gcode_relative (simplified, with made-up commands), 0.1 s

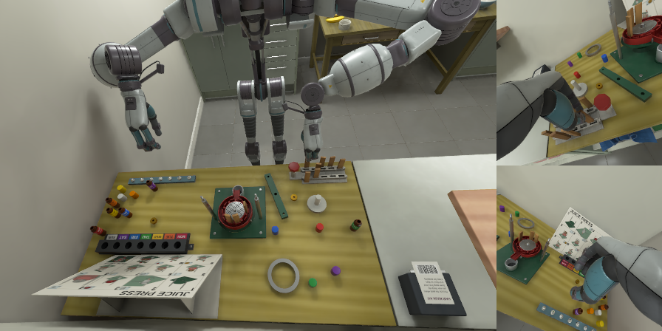R 540 -351 347, 1 0 -100, 100 0 1, 41, tips 21 27 153, 34 89 154, 9 88 155. L 491 195 118, 1 0 -100, -99 -12 -1, 0, tips 21 -47 153, 24 -69 155, 9 -55 79. Base. Camera 1045 54 899, -55 -12 -82, -2 99 -13

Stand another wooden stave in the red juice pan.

T2 G91 G1 X0.6 Y-1.9 Z20.4 A-0.1 B-0.1 C0.5 S0.4
